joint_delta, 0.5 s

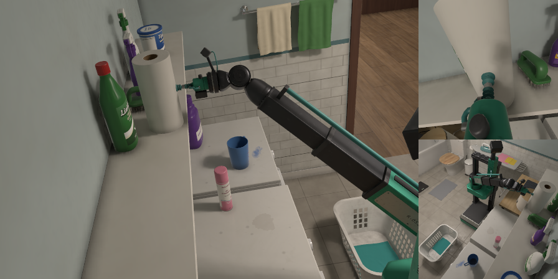R joints -58 126 176 189 46 -46 144, 409 773 1570, 0 100 1, 100 0 0, 0. Torso joints 571. Camera -701 678 2101, 83 2 -55, -8 -99 -15

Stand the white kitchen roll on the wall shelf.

R501499500500507497495540
